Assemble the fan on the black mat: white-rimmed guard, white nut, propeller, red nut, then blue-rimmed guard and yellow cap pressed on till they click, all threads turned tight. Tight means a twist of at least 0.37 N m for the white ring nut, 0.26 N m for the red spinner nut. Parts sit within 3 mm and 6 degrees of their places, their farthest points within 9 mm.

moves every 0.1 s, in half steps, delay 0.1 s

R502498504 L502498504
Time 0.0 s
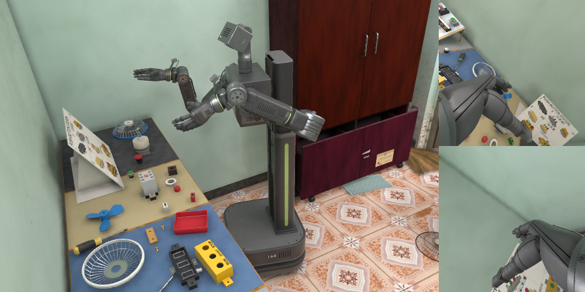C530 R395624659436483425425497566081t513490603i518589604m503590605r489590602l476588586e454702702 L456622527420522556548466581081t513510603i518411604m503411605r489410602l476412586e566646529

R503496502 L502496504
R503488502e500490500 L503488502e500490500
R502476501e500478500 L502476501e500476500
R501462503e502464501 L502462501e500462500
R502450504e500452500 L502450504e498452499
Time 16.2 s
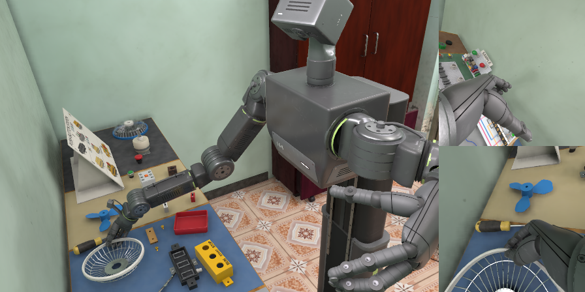C530 R383714472448561441467550580000t512534603i518545606m504541603r490542602l477540592e484658499 L524570320408522532524466591081t513510603i518411604m503411605r489410602l476412586e629594352

R503472507
R505458515
R509442534500502500500
R515434555500504500500e521508553
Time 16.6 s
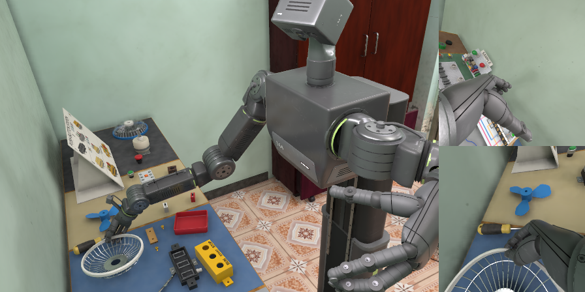C530 R383709473448561441467550580000t512534603i518545606m504541603r490542602l477540592e485659501 L524570320408522532524466591081t513510603i518411604m503411605r489410602l476412586e629594352

R521432579498508499500e527506569
R527438600498510499500e532504580
R530446616497510501500i497473484m500494497r500494497l500499500
R532454625499510502500
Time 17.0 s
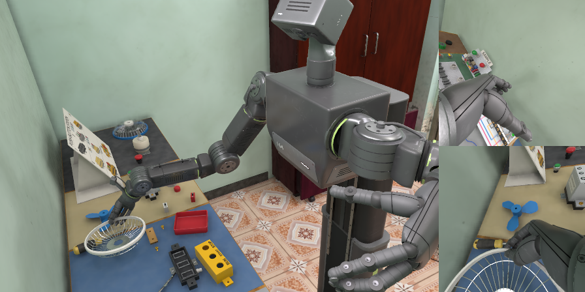C530 R386699486445562443471550582000t512534603i518545606m504541603r490542602l477539592e489660511 L524570320408522532524466591081t513510603i518411604m503411605r489410602l476412586e629594352

R532462629500510500500
R532464632500510500500
R534466633500510500500
R534468633500510500500e541478578
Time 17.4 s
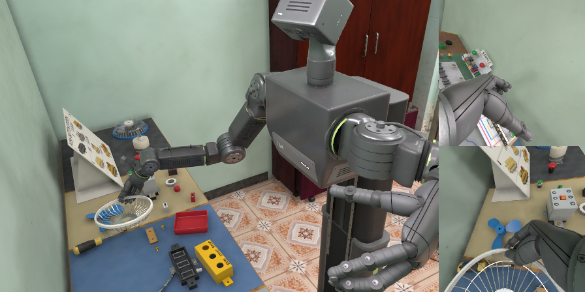C530 R391692508442561446476550583000t512534603i518544606m502541604r489542602l476539592e496659524 L524570320408522532524466591081t513510603i518411604m503411605r489410602l476412586e629594352

R534468633500510500500e538474574
R532466632500510500500e538470571
R532466632500510500500
R533468630498510499500
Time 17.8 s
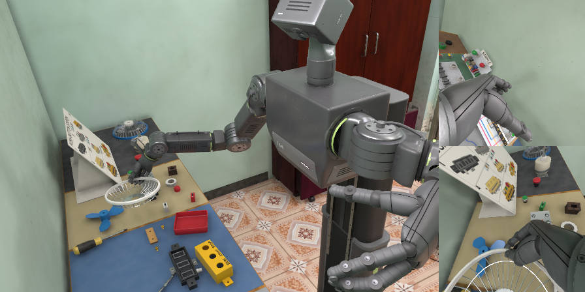C530 R397687530439561450481550585000t512534603i518544606m502541604r489542602l476539592e503656537 L524570320408522532524466591081t513510603i518411604m503411605r489410602l476412586e629593352

R535468631500510500500
R535470631500510500500
R534468633500510500500
R532470632500510500500e523466543
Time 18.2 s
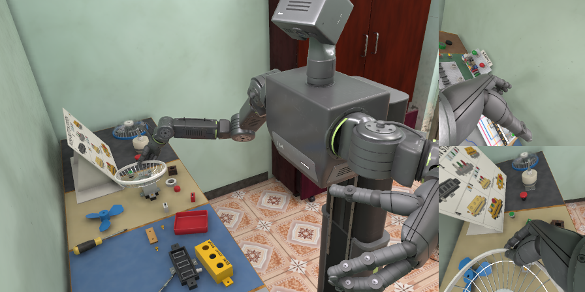C530 R402682552436561453485550585000t512534603i518544606m502541604r489542602l476539592e508651546 L524570320408522532524466591081t513510603i518411604m503411605r489410602l476412586e629593352

R532468632500512500500e519464541
R533470630500512500500t508536476l499500500e514464537
R532472622500510500500
R529474611500510500500
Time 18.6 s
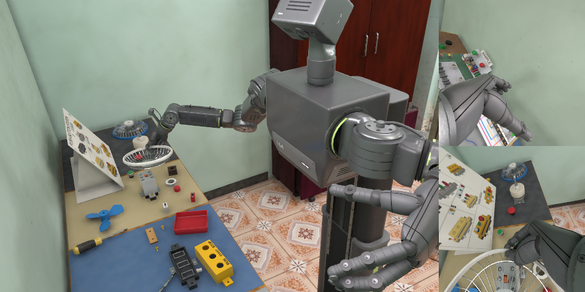C530 R407677574434561457490550586000t512534603i518544606m502541604r489542602l476540592e512645553 L524570320408522532524466591081t513510603i518411604m503411605r489410602l476412586e629593352

R522480585
R517486558500506500500
R508492531
Ri497472483l500499499
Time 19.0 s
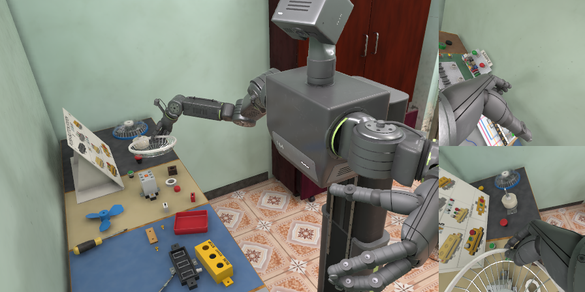C530 R411674588432561459493550586000t512534603i518544606m502541604r489542602l476540592e512641556 L525569320408522532524466591081t513510603i518411604m503411605r489410602l476412586e629593352

hold
hold
hold
hold
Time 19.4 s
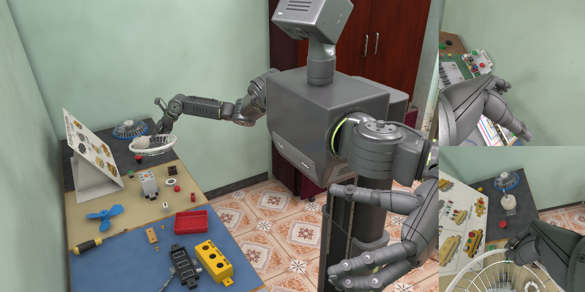C530 R411674589432561460494550586000t512534603i518544606m502541604r489542602l476540591e512640557 L524570320408522532524466591081t513510603i518411604m503411605r489410602l476412586e629593352

hold
R502498497
hold
hold
hold
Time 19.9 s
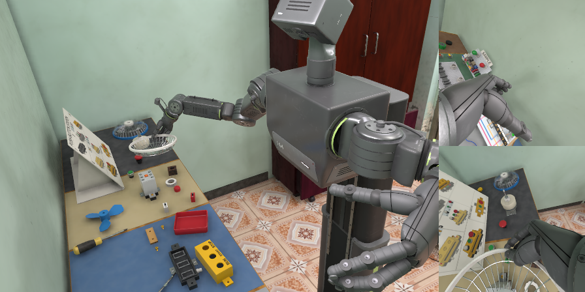C530 R411674589432561460494550586000t512534603i518544606m502541604r489542602l476540591e512641557 L524570320408522532524466591081t513510603i518411604m503411605r489410602l476412586e629593352

hold
B500495500
B500487500
B500477501
B500468501
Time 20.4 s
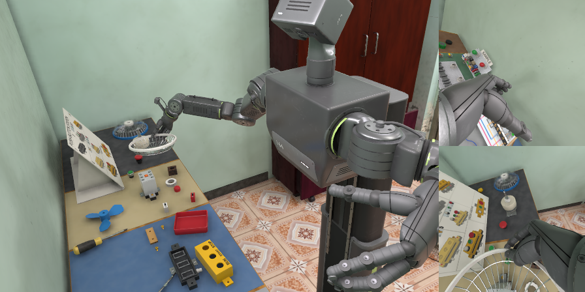C530 R411673590432561460494550587000t512534603i518544606m502541604r489542602l476540591e511641559 L524570321408521532524465591081t513510603i518411604m503411605r489410602l476412586e628593354

B500460501
B500453501
B500447501
Ri497471482 B500442501
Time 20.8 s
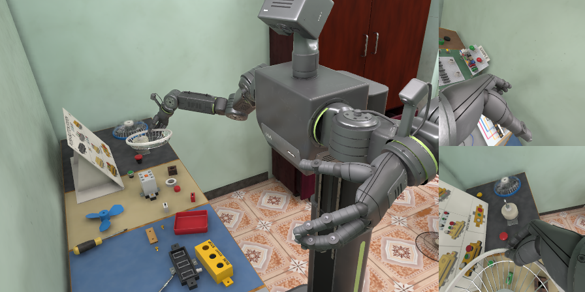C530 R403674606432561460494550586000t512534603i518544606m502541604r489542602l476540591e505641574 L518570338408522532524466591081t513510603i518411604m503411605r489410602l476412586e622593370

B500439501
B500437501
B500437501
B500438501
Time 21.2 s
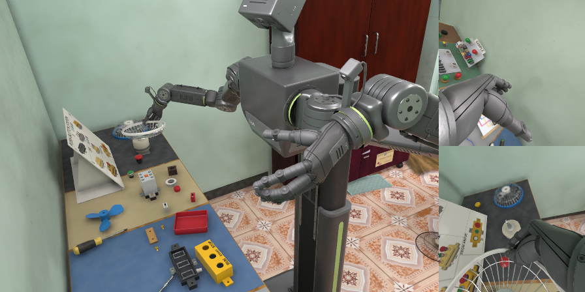C530 R393674630432561460494550586000t512534603i518544606m502541604r489542602l476540591e494641598 L508570362408522532523466591081t513510603i518411604m503411605r489410602l476412586e613593394

B500441501
B500445501
B499450501
R503496495 B499457501
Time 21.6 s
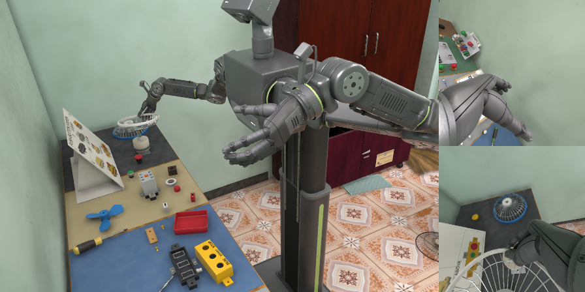C530 R382674654432561459493550586000t512534603i518544606m502541604r489542602l476540591e484641622 L498569386408522531523466591081t513510603i518411604m503411605r489410602l476412586e603593419

B500465501
B500473501
B500482500
B500491500
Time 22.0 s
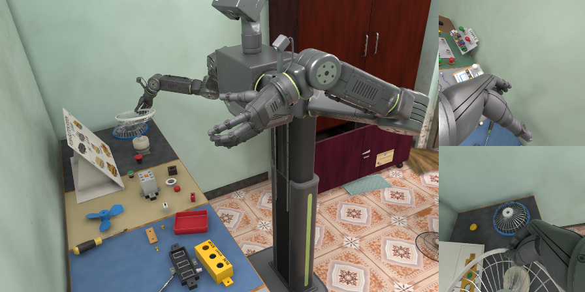C530 R375674668432561459493550586000t512534603i518544606m502541604r489542602l476540591e478641637 L492569401407522531523466591081t513510603i518411604m503411605r489410602l476412586e597594434

hold
hold
hold
hold
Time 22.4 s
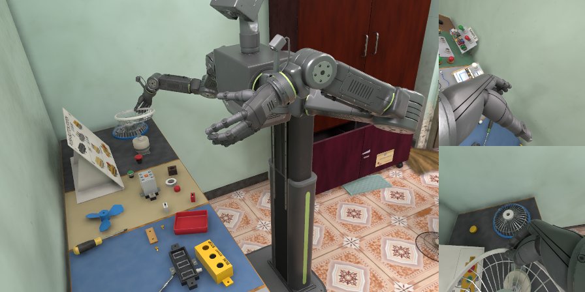C530 R375674670432561459493550586000t512534603i518544606m502541604r489542602l476540591e477641639 L492570402407522531523466591081t513510603i518411604m503411605r489410602l476412586e596594436

hold
R498504503504500500500
R498508503511500502500t508535477i497470481m502494496l499499500
R497514505517500504500
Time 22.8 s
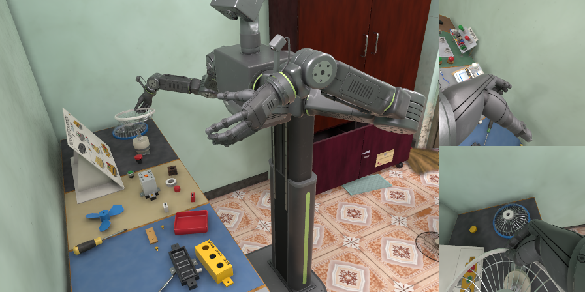C530 R375674670432561459493550587000t512534603i518544606m502541604r489542602l476540591e476641639 L491569403407522531523466591081t513510603i518411604m503411605r489410602l476412586e596593436

R496518507522500507500l502499500
R495528508522500507500
R495538508518500505500m502495497
R498550506
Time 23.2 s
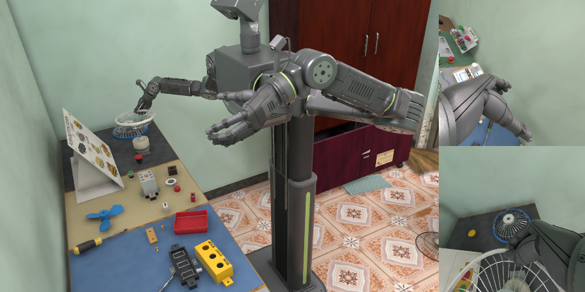C530 R374677671431564466492539592000t512533603i518544606m503541603r489542602l476540592e477643638 L491570402407522531523466591081t513510603i518411604m503411605r489410602l476412586e596593436

R500560504m501496498l500499500
R501562503m499498499
R502560501
R502548501
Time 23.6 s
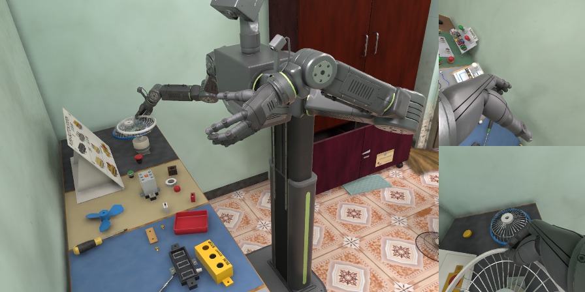C530 R373687673430564469491535593000t513533603i518544606m504541604r489541601l476539592e476645635 L491570403407522531523466591081t513510603i518411604m503411605r489410602l476412586e596593436

R503536499m501495498r501496498
R501526498
R501520498
R501518498m500497498
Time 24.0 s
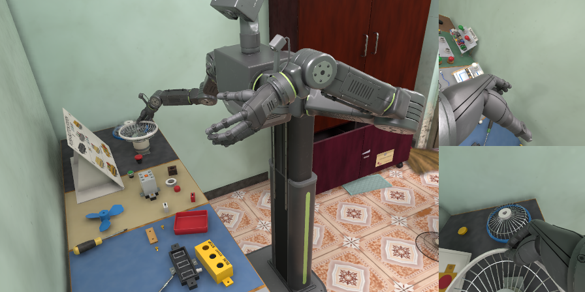C530 R373694673430564469491535593000t512533603i518544606m504541604r489541601l476540592e474647633 L491570403407522531523466591081t513510603i518411604m503411605r489410602l476412586e596593436

R502516497
R501514498502500501500
R503512499
R502508501
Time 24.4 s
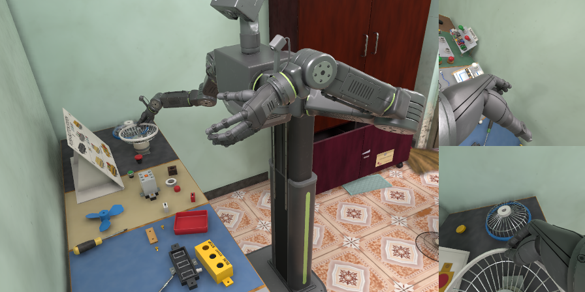C530 R373697672430564470491535593000t513533603i518544606m504541604r489541601l476539592e473648632 L491570402407522531523466591081t513510603i518411604m503411605r489410602l476412586e596593436

hold
hold
hold
Rt505528485i498476487r501498499
R502500501t502510497i499491497m500499500r500499500
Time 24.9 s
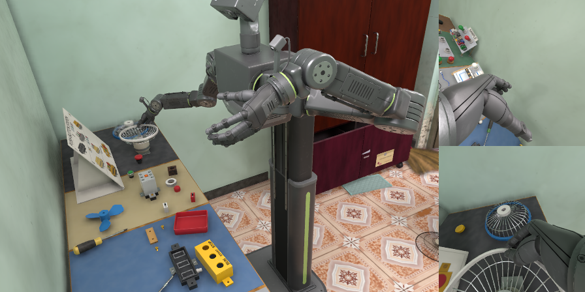C530 R373698672430564470491534594000t513533603i518544606m504541604r489541601l476539592e473648631 L491570402407522531523466591081t513510603i518411604m503411605r489410602l476412586e596593436

Rt500499500i500501500m500501500r500501500l500501500
Rt500499500i500501500m500502500r500501500l500502500
R500500500t500499499i500502499r500502500l500503500
Rt500499499i500502499m500503500r500503500l500503500
